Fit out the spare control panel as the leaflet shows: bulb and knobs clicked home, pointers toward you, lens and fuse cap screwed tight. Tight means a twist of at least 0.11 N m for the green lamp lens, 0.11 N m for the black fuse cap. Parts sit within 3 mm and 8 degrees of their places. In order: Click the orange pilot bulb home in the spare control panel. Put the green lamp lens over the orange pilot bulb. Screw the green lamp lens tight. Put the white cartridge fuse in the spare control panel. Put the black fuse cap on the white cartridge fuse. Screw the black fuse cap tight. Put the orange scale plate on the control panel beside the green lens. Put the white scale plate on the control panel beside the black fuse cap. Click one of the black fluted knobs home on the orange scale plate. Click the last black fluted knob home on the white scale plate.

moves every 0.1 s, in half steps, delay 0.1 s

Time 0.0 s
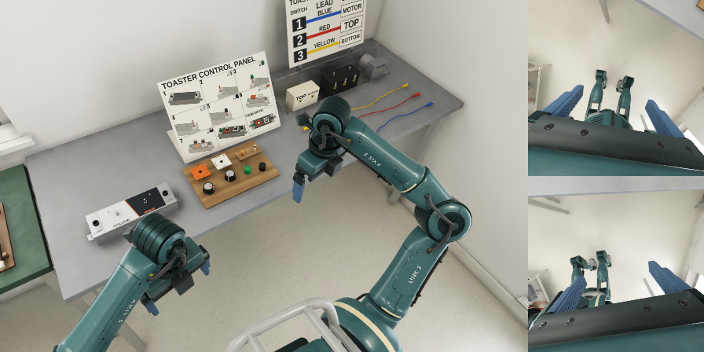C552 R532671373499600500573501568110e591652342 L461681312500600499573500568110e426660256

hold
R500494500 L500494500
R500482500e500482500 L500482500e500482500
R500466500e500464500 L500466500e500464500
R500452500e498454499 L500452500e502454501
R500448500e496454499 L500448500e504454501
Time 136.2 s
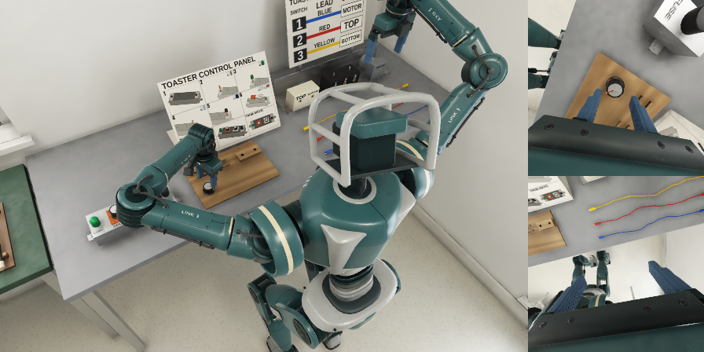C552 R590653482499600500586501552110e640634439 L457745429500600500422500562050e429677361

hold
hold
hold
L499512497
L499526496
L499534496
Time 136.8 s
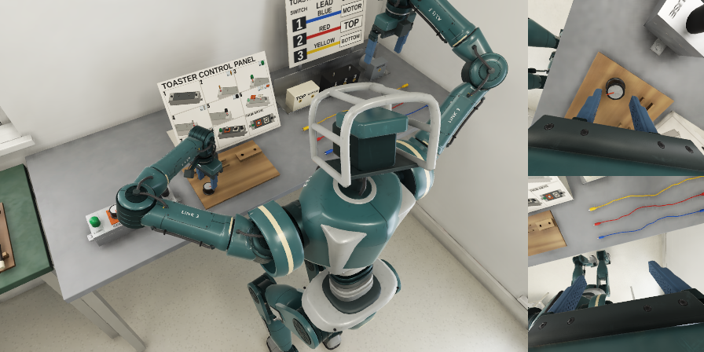C552 R590653482499600500586501552110e640634439 L457748429500600500422500562050e428678360

L501532498
L500526500
L500518500
L500510500
hold
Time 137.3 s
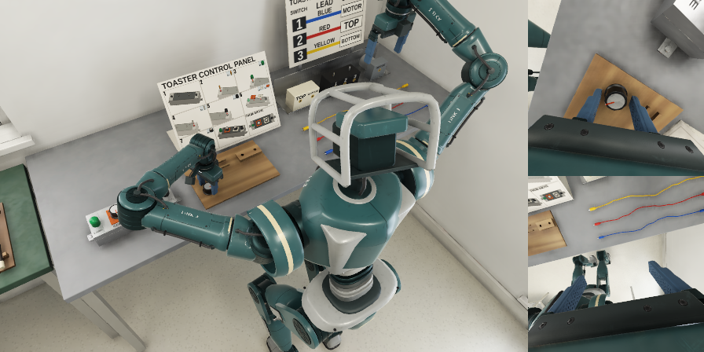C552 R590653482499600500586501552110e640634439 L457754428500600501422500562050e428681361

hold
L500500500498500499460
L500500500498500499460
L500500500500500500460
hold
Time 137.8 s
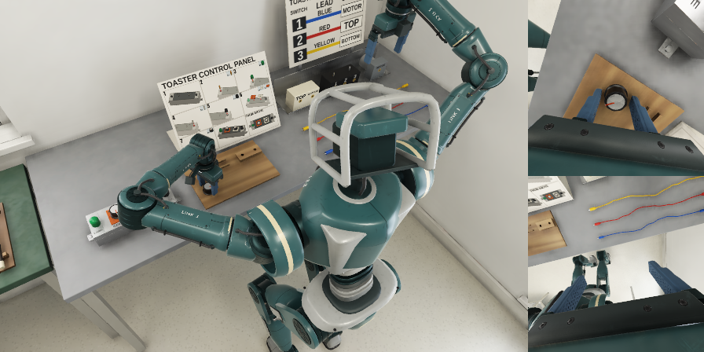C552 R590653482499600500586501552110e640634439 L457754428500600500422500562045e428681361

hold
L500498500500500500460
hold
hold
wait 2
L500488500
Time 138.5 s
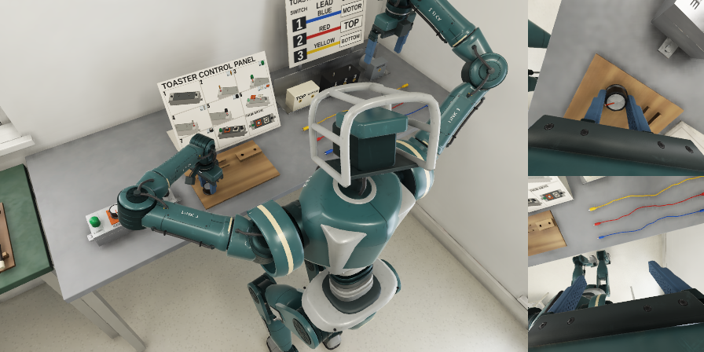C552 R590653482499600500586501552110e640634439 L457754428500600500422500562036e428681361

L500474500e503482497
L500456500500504500500
L496442499500510500500
L487432494500520500500
L475430488500530500500
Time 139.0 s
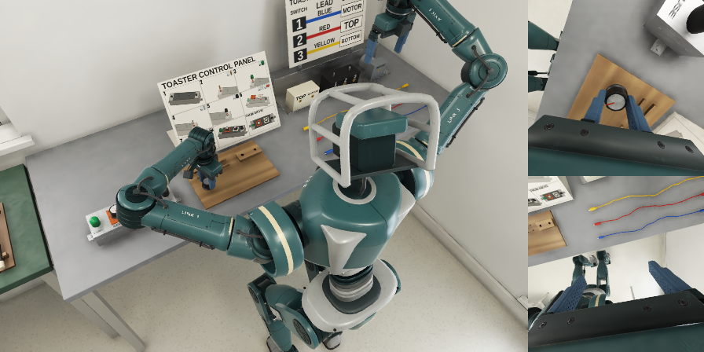C552 R590653482499600500586501552110e640634439 L456743428500600500425500566036e429676358

L454440479499534502500
L436458471497534501500
L427478466498536499500
L423490465500536500500
L421498464499536502500e498510453
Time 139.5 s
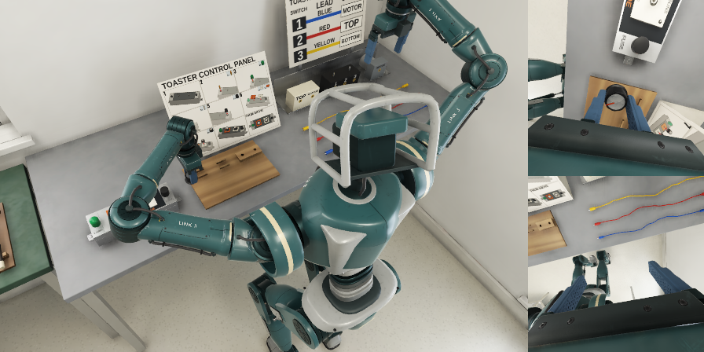C552 R590653482499600500586501552110e640634439 L441731421501600500450500587036e428677346

L421502464499536502500
L421500464499534502500
L423502465498534499500
L432502470500530500500
L441502475499526502500
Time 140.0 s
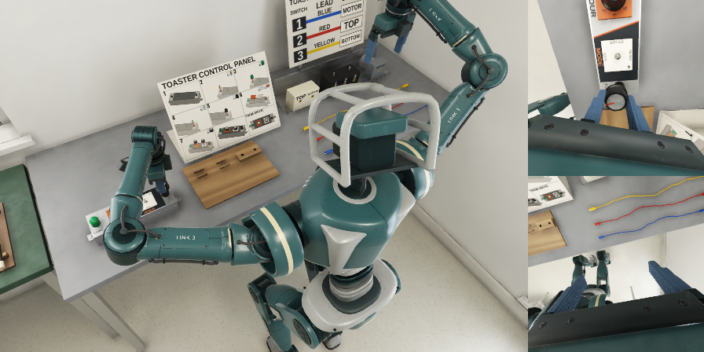C552 R590653482499600500586501552110e640634439 L420731412501600500481500598036e428681337

L452504478499522502500
L463508484499518502500
L476514488499510502500
L487516494500504500500
L494510498
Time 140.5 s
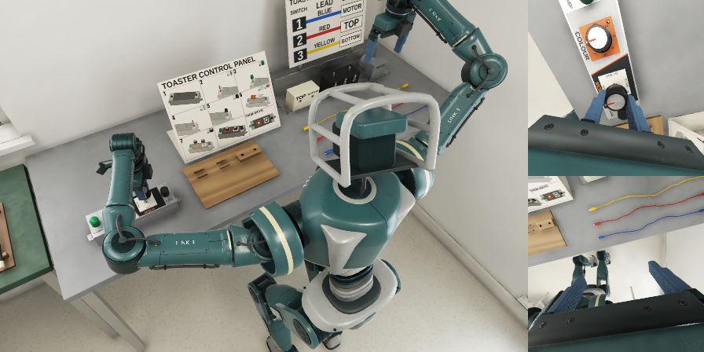C552 R590653482499600500586501552110e640634439 L410734407500600500496500600036e428683334

hold
hold
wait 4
L500502500
L500506500
L503508499
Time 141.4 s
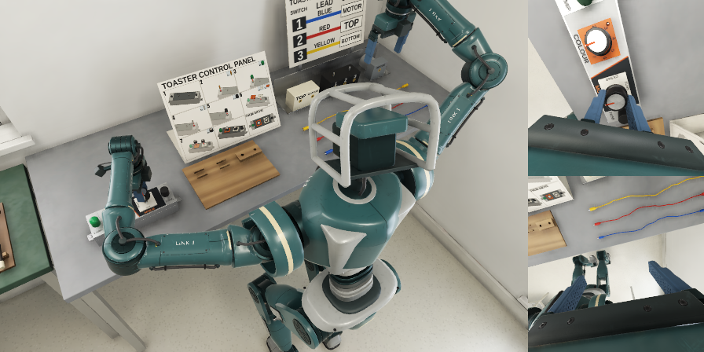C552 R590653482499600500586501552110e640634439 L410735407500600500496500600036e428683334

L503508499
L500508500
L498510499
L500510500
L500510500
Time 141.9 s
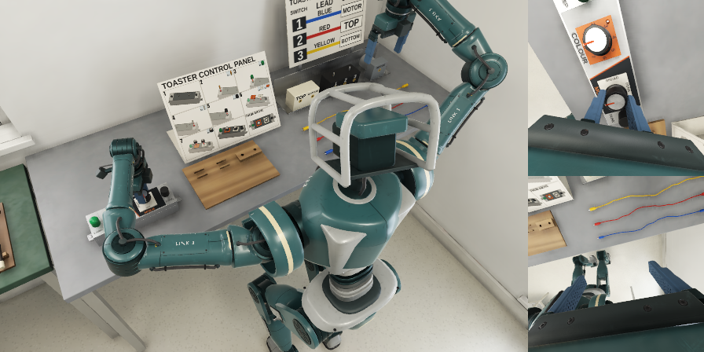C552 R590653482499600500586501552110e640634439 L410738407500600500496500600036e428684334

L500508500
L500510500
L500512500
L500510500
L500508500
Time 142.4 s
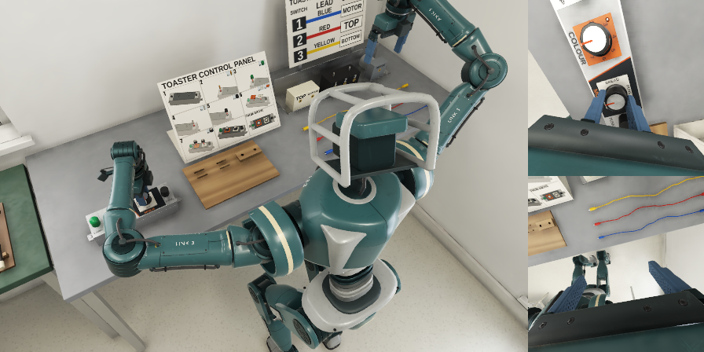C552 R590653482499600500586501552110e640634439 L410740407500600500496500600036e427685334

L500508500
hold
hold
L500500500
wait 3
L500498500500500500514
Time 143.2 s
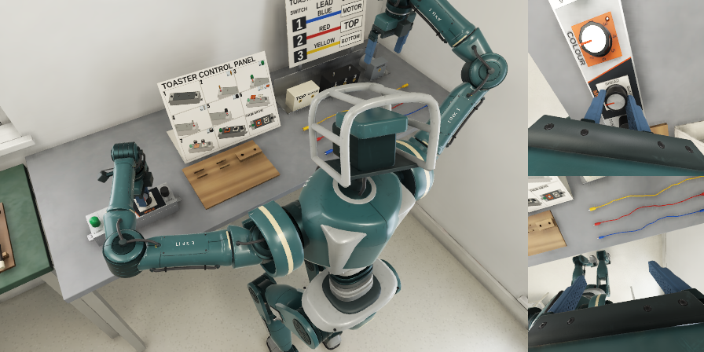C552 R590653482499600500586501552110e640634439 L410741407500600500496500600036e427685334

L500498500500500500509
hold
hold
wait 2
L502490501
L502474501
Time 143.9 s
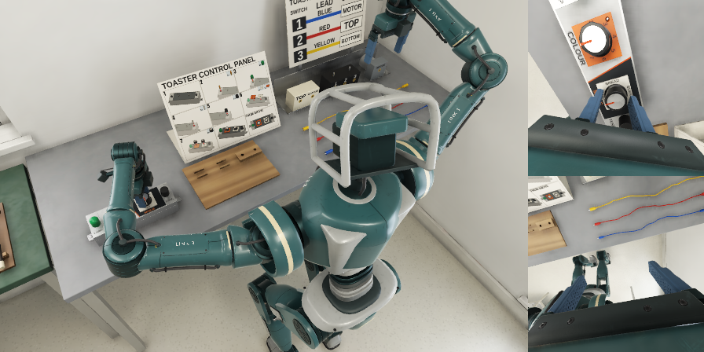C552 R590653482499600500586501552110e640634439 L410740407500600500496500600045e427685334

L502454501
L501440496500500500525
L509430484
L518426470
L525438460
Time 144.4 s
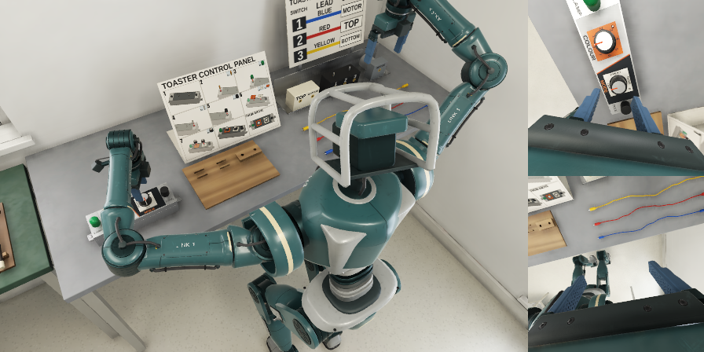C552 R590653482499600500586501552110e640634439 L413722403500600501497499600069e428682331

L527456454
L527472456
L522482463
L517488474
L510492482
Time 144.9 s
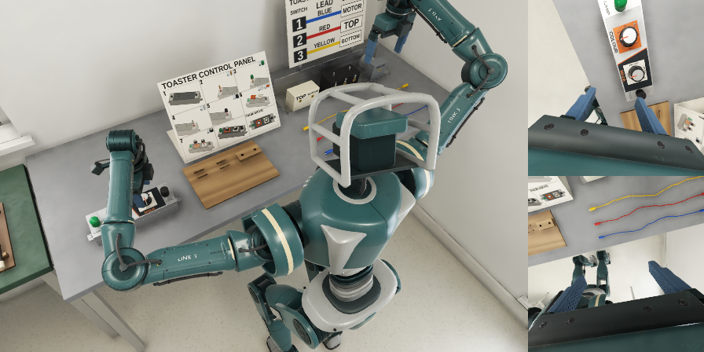C552 R590653482499600500586501552110e640634439 L418715393500600500497500600070e430684323

L505496491
L501498496
hold
L500500500
hold
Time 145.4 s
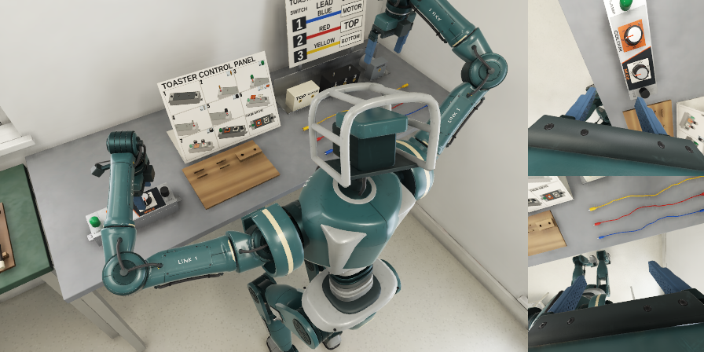C552 R590653482499600500586501552110e640634439 L419715392500600500497500600070e431684322

hold
hold
hold
hold
hold
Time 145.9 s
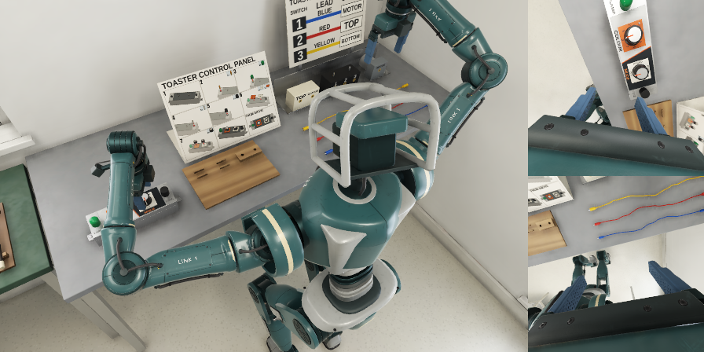C552 R590653482499600500586501552110e640634439 L419715392500600500497500600070e431684322

done
